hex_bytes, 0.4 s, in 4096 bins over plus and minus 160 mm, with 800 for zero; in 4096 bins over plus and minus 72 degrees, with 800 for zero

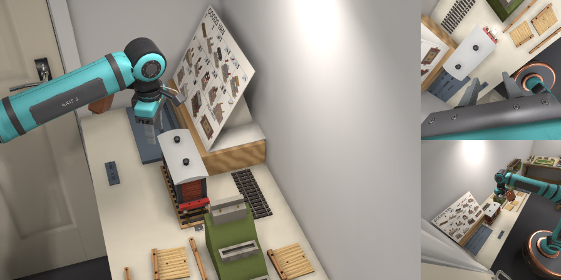R -181 939 1104, 0 100 0, -23 0 -97, 50. Base. Camera 1243, -3 66 75, 100 4 0

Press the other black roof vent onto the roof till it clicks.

7A783686D8008008008AF800800800
